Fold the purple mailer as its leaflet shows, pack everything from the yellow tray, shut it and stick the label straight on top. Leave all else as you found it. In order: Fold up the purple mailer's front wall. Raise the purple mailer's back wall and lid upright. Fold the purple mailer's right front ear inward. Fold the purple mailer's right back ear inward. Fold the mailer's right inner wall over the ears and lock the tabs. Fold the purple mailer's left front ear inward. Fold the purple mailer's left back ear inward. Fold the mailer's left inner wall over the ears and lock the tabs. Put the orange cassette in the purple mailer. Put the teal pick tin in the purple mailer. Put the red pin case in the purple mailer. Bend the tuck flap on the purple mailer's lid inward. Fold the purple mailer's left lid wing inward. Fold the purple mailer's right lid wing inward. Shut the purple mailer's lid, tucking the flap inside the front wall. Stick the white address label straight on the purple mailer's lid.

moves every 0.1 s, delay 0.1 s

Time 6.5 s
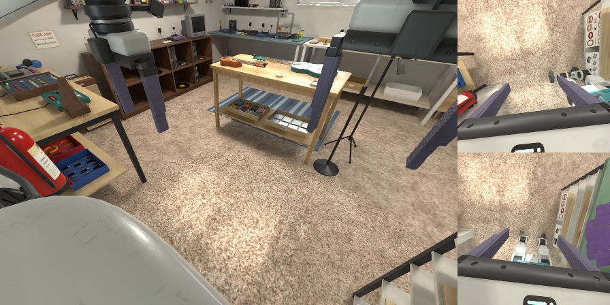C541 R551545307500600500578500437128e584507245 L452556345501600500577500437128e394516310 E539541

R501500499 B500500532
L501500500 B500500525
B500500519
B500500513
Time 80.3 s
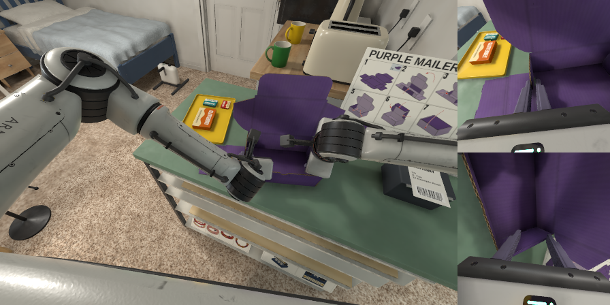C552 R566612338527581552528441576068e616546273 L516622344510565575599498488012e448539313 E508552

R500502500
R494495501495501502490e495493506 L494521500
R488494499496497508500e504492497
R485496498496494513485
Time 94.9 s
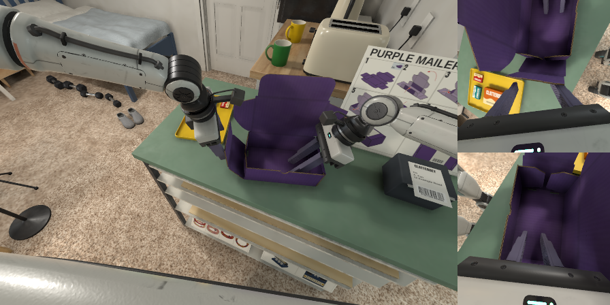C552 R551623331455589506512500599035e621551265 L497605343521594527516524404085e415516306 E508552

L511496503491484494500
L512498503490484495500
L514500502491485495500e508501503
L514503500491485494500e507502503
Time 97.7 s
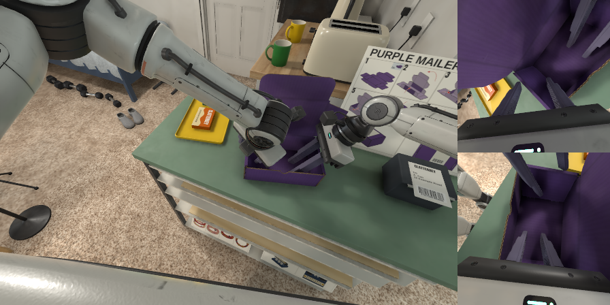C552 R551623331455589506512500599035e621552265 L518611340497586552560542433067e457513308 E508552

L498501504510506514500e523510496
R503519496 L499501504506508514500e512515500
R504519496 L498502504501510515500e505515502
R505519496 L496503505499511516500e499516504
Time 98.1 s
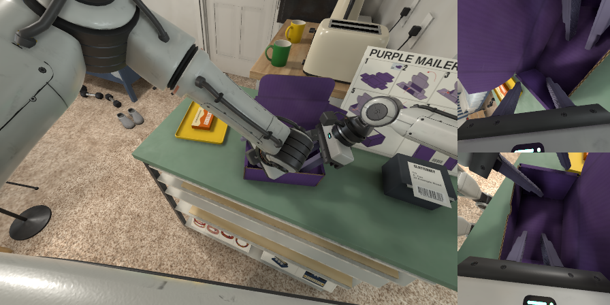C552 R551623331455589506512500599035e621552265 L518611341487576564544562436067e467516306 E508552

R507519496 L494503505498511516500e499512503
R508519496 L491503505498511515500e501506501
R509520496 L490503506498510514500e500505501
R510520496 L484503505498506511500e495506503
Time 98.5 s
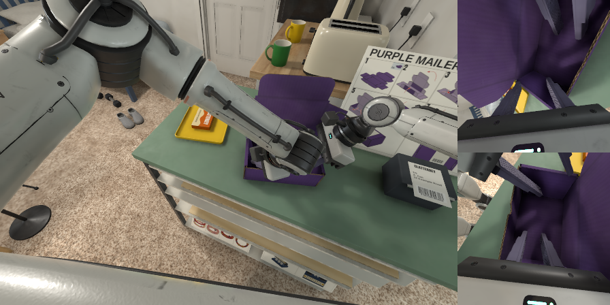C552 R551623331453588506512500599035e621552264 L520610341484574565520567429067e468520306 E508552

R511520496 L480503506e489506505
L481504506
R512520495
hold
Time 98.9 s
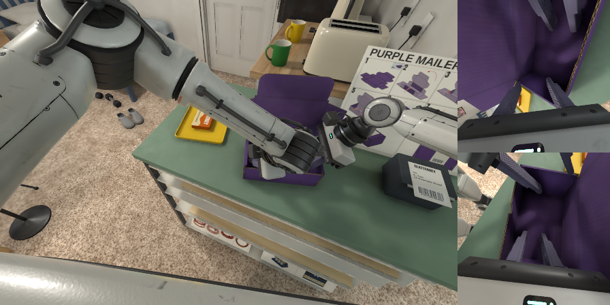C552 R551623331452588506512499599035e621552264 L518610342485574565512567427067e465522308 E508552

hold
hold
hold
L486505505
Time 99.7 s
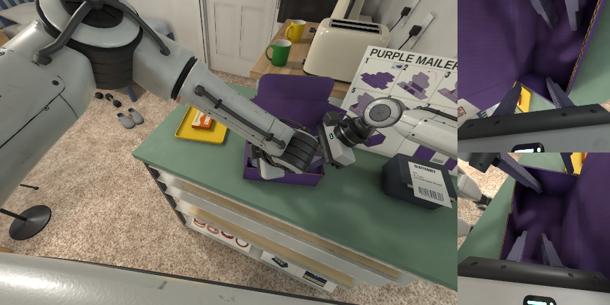C552 R551623331452588506512499599035e622552264 L518610342484574565512567427067e464522308 E508552

R512521495 L487503505
L486502506
R513522495 L485501506
R514522495 L485499505
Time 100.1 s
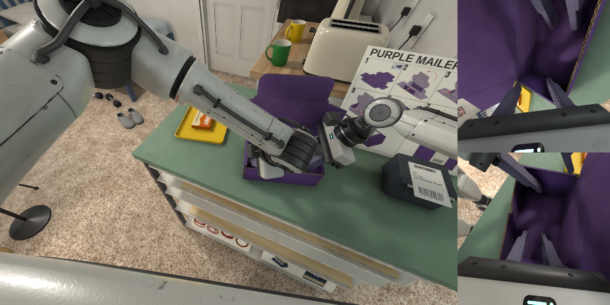C552 R551623331452587506512499599035e621552263 L517610342484574565512567427068e464521308 E508552

hold
hold
L485499506501499507500
hold
hold
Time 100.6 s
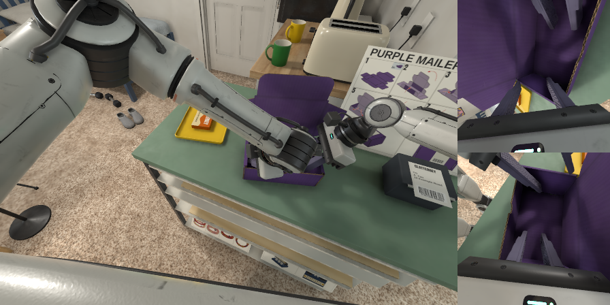C552 R551623330451587506511500599035e622552263 L517610341485574565512567427068e464521308 E508552

L485504506497498506500
L485508506493498505500
L484512506491498505500
L484516505490499505500
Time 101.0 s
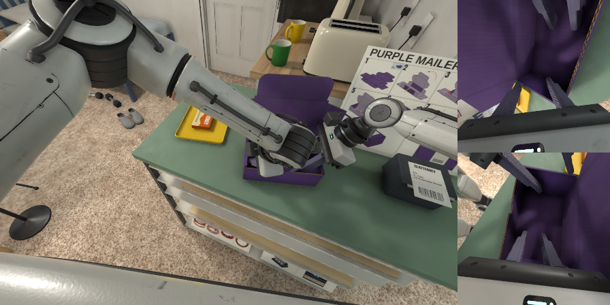C552 R551623331451587506511499599035e622552263 L517610342485577562513563424067e462522308 E508552

L484519505490499504500
L483521504490499504500
L483521504491498505500
hold
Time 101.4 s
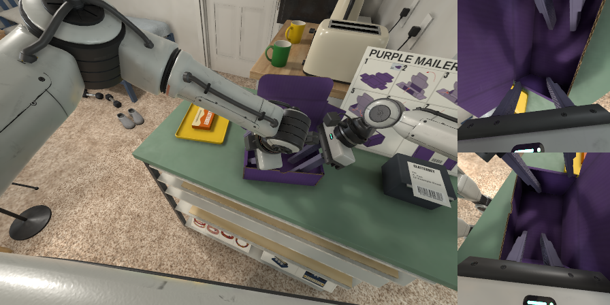C552 R551623331452587507512499599035e622553264 L518611343487583555514556419067e459523310 E508552

hold
hold
hold
R511521496 L490512504493497505500
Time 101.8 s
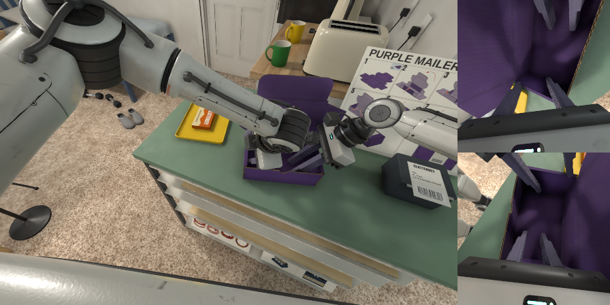C552 R551623331451587507512499599035e622553264 L517611343487583555513556418067e459523310 E508552

R509521496 L497503503494498505500
R508521496 L503493502495500503500
L508483502495503500500
L508476501495507497500e487483500
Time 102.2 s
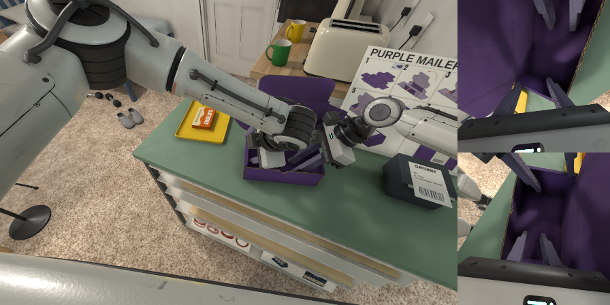C552 R551622331453588506512500599035e622552264 L518609342484583553513555417066e461522309 E508552

L506476501495509495503
L500481501495506495500
R508519497 L495486502495502495509
R509509496 L489493504496497495500
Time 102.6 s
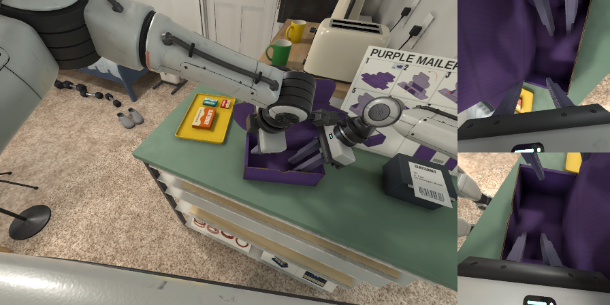C552 R551623331453588506512500599035e622552264 L520599342494587549507549413066e453516309 E508552

R511496496 L482499505497492495516
R514477495 L476504506497488494500
R515457497 L471505508497485494504
R518451498500499500500e509477492 L471505512496483494500e475502500
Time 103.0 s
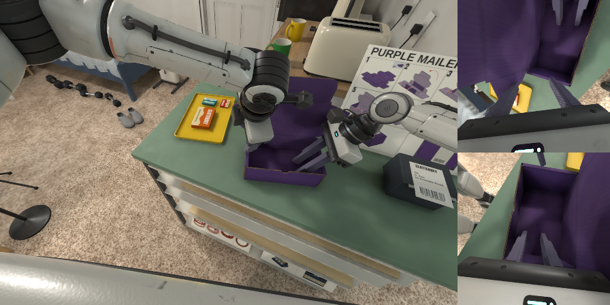C552 R554618328455589505512501599035e623549261 L511597343497590544520544412082e441515309 E508552

R521452501499499502506 L474506516496483493500
R525455505499500504500 L479506521497483493500
R527458509499500506512 L481506523497483494500
R529459512500500508500 L483505525496483494500
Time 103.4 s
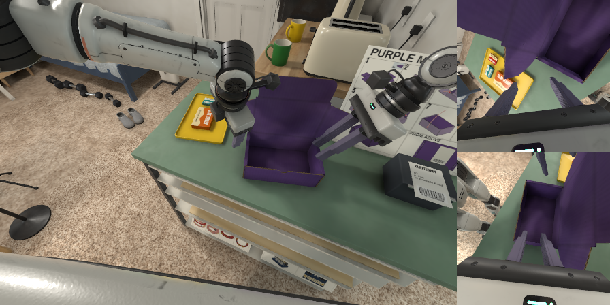C552 R564597329453588505511501599035e627541258 L500600350496592538546535419086e432518309 E508552

R530460514500500508511 L484505526496483493500
R529462513499500508500 L483505526497483493500
R524467512499499507500 L483505525498483494500
R519474512500500506500e494490511 L484505525497483494500
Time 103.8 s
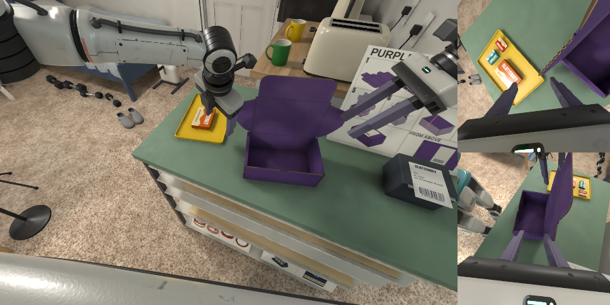C552 R577579335443582504511503599052e626538259 L493602361496595532569525432086e428522310 E508552

R513482513500500505503 L484504526497483493500
R508488517500500505500 L483505526497483493500
R502492522500500506500 L483505526497483493500e502505501
R499497527499500506500 L484505525497483493500e503507501
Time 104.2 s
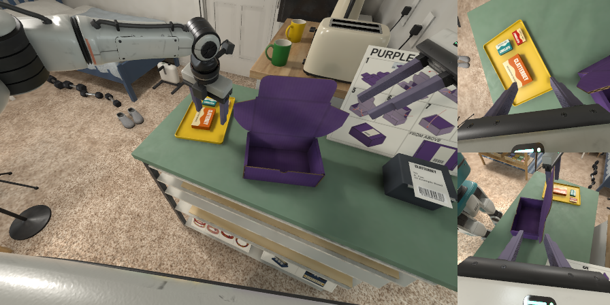C552 R583570341435576503510504599055e622535265 L485604372499597526586514452086e427527310 E508552

R497499527499500505500 L485503526498483494500e507508502
R497500517500500503500 L485504525498484494500
R499501506 L487503522498486494500
L492502512499491497500
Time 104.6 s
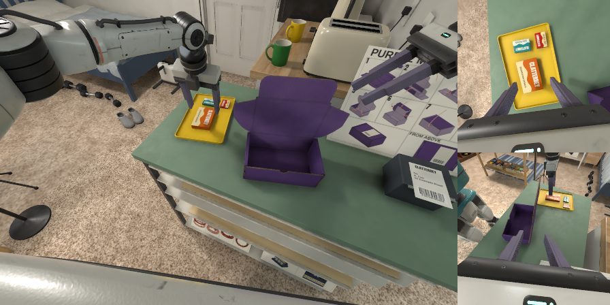C552 R582569350429571502509506599055e611533277 L479606383502598521597503475086e430530311 E508552

hold
hold
hold
hold
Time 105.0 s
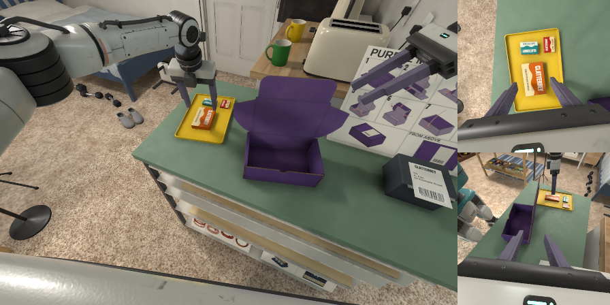C552 R582569351429571503509506599055e611533277 L477606386504598520599500483086e431532311 E508552

hold
R500500499
R500499498 L499499499
hold
R500499500
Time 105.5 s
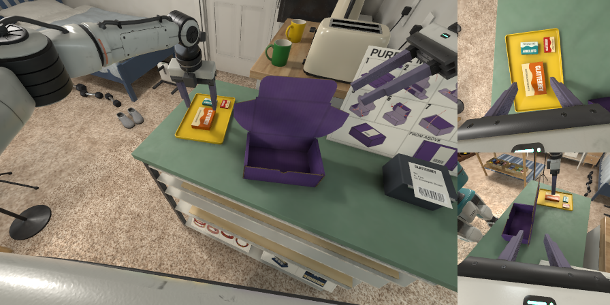C552 R582569350429571503509506599055e612533276 L476606386503598520599500483086e431532311 E508552

hold
hold
R499500500
R497500500 L497500498 B501500498
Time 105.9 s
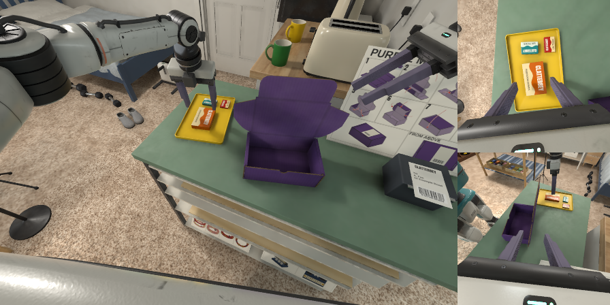C552 R582569350429571503509506599055e612533276 L476606386503598521599500483086e431531311 E508552

R497500499 L496500497 B502500495
R496501498 L495500496500499500500 B504500492
R494501498500499500500 L493501494 B506500488
R492500498500498500500 L490501492500498500500 B507500485
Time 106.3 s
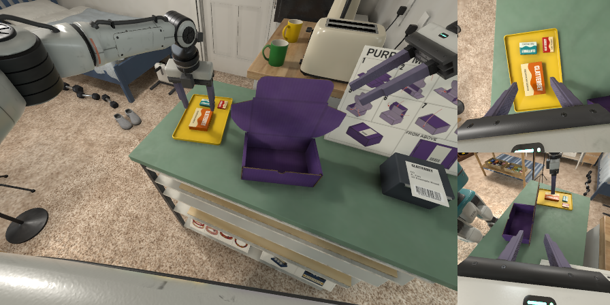C552 R580569350430571503509506599055e613534276 L475606385503598521599500484086e428531310 E508552

R489500498500498500500 L486500490 B508500483
R487500498500497500500 L483500488499497500500 B508500481
R485500499500497501500 L481500487499496500500 B509500479
R482500500500496501500 L479500487500497500500 B510500478
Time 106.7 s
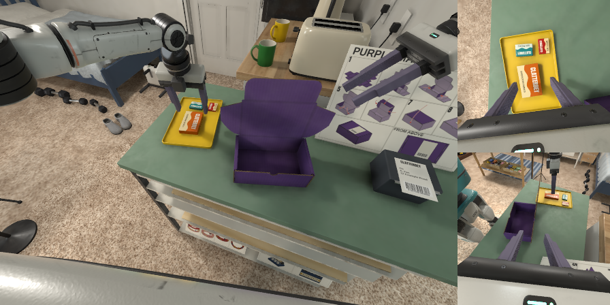C552 R575569349430571500505506600055e612534276 L468606380502598521599500487086e419530308 E508552

R480500500500496500500 L477500486500497500500 B510500478
R479500500500496500500 L475501485499496500500 B510499479
R479500500500496500500 L475500484499496500500e475496488 B509499479
R480500500500496500500 L477500485500496500500e477495488 B509500480
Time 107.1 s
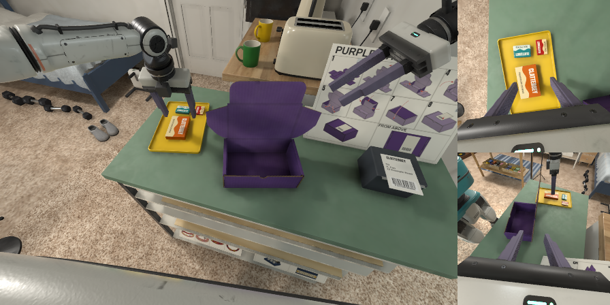C552 R567569349429571496500505600055e610535278 L458606374501598521600500493086e408529303 E508552

R480500500500496500500 L478500486500496500500e479497488 B508500482
R481500501500496500500 L478501487499496500500e481498488 B507500485
R483500502500497500500 L480500488499496500500 B506500487
R486500502500497500500e492496506 L483499489500497500500 B505500490
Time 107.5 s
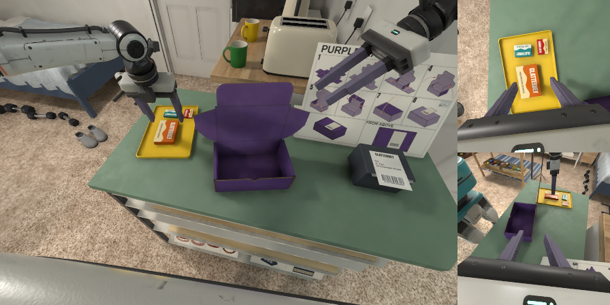C552 R558568349430571491493506600055e606535281 L448606368500598521600500499086e398527298 E508552

R488500502 L486500492500498500500 B503500493
R490500502500498500500 L490501495499498500500 B501500496
R492500502500498500500 L492501496
R494499502 L493500497500499500500
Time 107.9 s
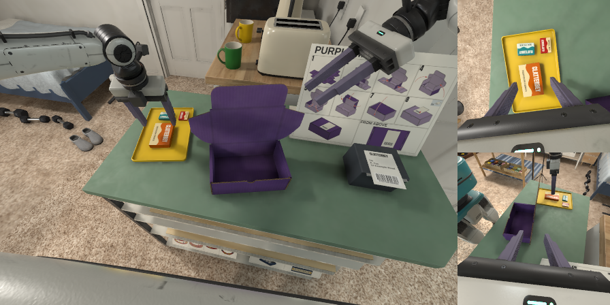C552 R553569350430571489490506599055e603535283 L443606365500598521600500502086e394527296 E508552

R495500502500499500500 L494500498500499500500
hold
hold
hold
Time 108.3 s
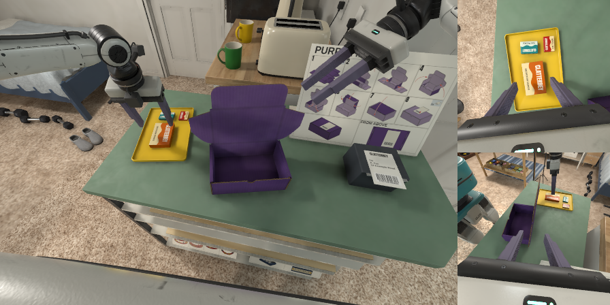C552 R551569351430571488489506599055e601534285 L441606364499598521600500503086e392527294 E508552

hold
hold
L500513502
L501526504500501500500
L501530505
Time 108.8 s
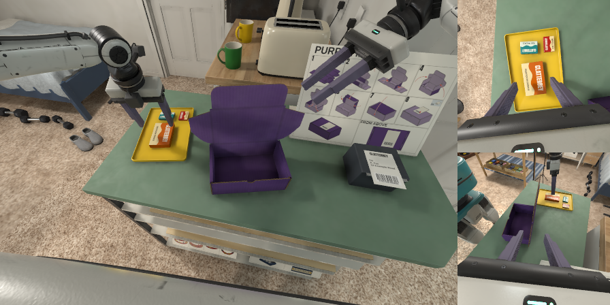C552 R551569351430571488489506599055e601534285 L441608364499598520600500503086e392528295 E508552

L501527505
L500523504
L500518504
L500510503
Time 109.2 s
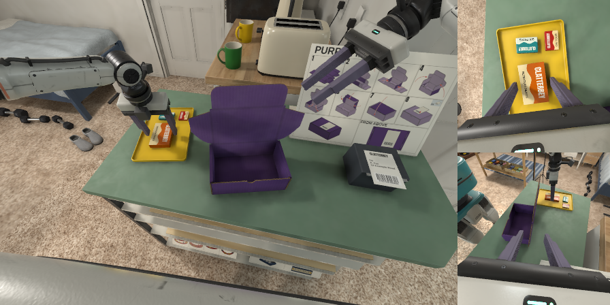C552 R551569351430571488489506599055e601534285 L441620366500598520600500502086e395534297 E508552

hold
hold
L500500500501500500476
hold
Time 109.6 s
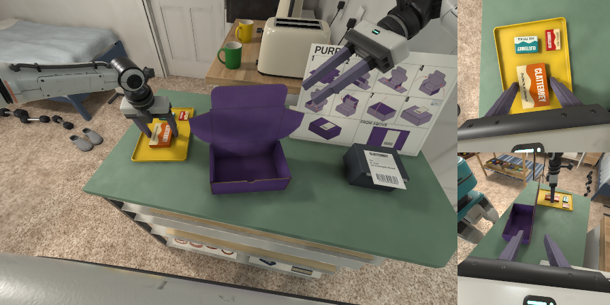C552 R551569351430571488489506599055e601534285 L441623367500598520600500502086e396535297 E508552

hold
hold
hold
hold
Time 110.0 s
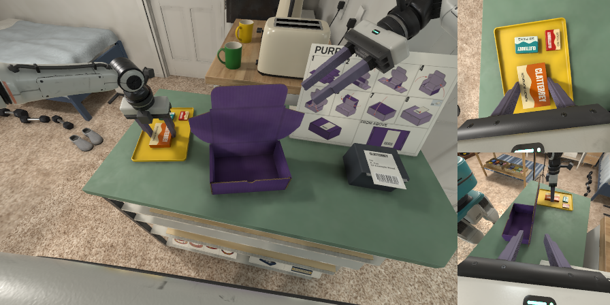C552 R551569351430571488489506599055e601534285 L441623367500598521600500502069e395535297 E508552

hold
L500500500500500500490
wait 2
L500487500
L500475500e497485497
L501470499e498483498
L502472496e497488497
